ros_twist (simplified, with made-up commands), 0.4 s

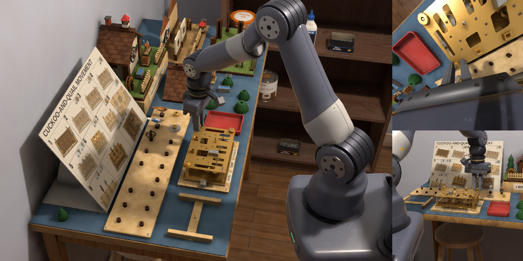R 405 -316 82, -1 0 -100, 49 87 -1, 15. Camera 462 955 1160, -3 -76 -65, -100 3 0

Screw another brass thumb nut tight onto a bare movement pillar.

twist: {linear: {x: 0.001, y: -0.002, z: 0.000}, angular: {x: 0.01, y: 0.01, z: 0.80}}
gripper: {position: 0.030}
